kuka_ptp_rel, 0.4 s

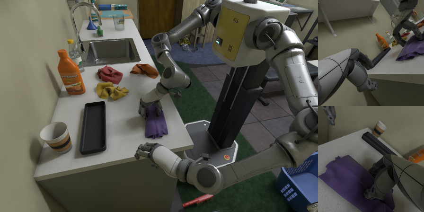R joints 69 4 -81 86 30 -90 99, 594 197 933, 0 0 -100, 100 -3 0, 40, tips 12 12 134, 25 68 136, 7 67 135, -12 64 132. L joints 23 70 -48 74 -1 40 63, 657 433 957, 43 -44 -79, -55 57 -62, 50, tips 13 -18 134, 25 -84 136, 7 -83 135, -11 -84 131. Torso joints 792. Base. Camera 727 755 1505, -23 -72 -66, -96 28 3

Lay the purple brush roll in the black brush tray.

R: PTP_REL {A1 1.03, A2 0.39, A3 1.15, A4 1.39, A5 0.41, A6 -1.64, A7 -0.60}
R: GRIP(24.5)
R: SET_middle({middle_x -0.8, middle_y -1.2, middle_z 0.9})
L: PTP_REL {A1 -0.05, A2 0.03, A3 0.04, A4 0.06, A5 0.01, A6 -0.02, A7 -0.02}
